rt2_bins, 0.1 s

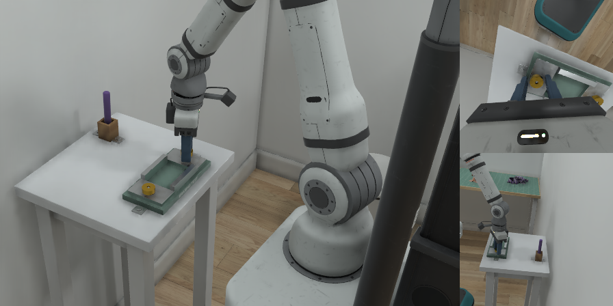R 446 -75 38, 0 0 -100, -54 84 0, 36. Base. Camera -211 815 803, 43 -70 -57, -83 -55 5

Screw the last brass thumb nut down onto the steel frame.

0 127 128 129 128 128 171 171 128 128 128
